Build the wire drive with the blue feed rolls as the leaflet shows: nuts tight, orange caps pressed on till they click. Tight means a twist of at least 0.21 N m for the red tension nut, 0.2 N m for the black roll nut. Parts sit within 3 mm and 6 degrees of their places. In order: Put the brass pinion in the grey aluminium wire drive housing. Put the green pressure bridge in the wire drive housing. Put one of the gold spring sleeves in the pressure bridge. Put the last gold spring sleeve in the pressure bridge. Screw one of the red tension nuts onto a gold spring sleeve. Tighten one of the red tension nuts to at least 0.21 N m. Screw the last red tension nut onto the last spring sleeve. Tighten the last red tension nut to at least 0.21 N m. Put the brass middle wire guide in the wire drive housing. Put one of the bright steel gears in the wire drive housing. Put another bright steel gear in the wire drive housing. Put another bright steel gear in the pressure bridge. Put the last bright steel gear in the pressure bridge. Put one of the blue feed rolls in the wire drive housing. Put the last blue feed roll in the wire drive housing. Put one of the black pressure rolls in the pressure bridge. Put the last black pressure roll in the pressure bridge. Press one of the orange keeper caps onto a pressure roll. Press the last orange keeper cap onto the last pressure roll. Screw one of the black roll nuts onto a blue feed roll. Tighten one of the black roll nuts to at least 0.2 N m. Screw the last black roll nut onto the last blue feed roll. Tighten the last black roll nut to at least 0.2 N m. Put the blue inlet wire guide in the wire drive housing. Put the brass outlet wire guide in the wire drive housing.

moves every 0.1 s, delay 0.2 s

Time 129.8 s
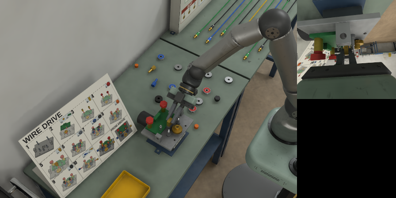C551 R517780443453559434581500442012e598674464

hold
hold
R500501500500500500510
R500500500500500500505
hold
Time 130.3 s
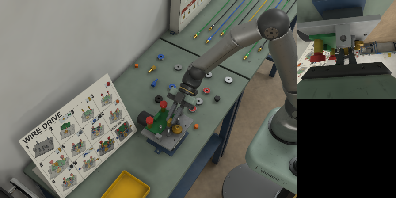C551 R517780443453559434581500442012e598674465

hold
hold
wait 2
R500489500
R500477501
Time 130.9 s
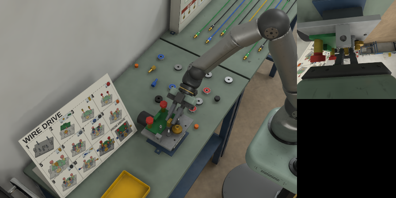C551 R517780443453559434581500442017e598674464

R503474504502500499500
R507479509505500497532
R516490521511500492500
R526503535516500488500
